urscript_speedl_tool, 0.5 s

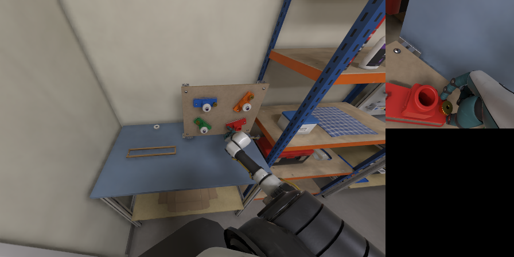R 254 599 650, -9 1 100, 4 100 0, 8, tips 0 30 125, 29 62 125, 7 45 75, -9 41 66, -21 39 59. Base. Head -30 42. Camera 1544, 0 67 74, 100 0 0

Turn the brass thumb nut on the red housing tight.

speedl(in_tool([0.000, 0.000, 0.000, 0.00, 0.00, 0.00]), a=5)
rq_move(215)
set_thumb([0.021, -0.007, 0.001])
set_index([-0.019, 0.009, 0.002])
set_middle([0.000, -0.002, 0.000])
set_ring([0.000, 0.000, 0.000])
set_little([0.000, 0.000, 0.000])
set_base([0.000, 0.000, 0.000])
set_head([0.00, 0.00])
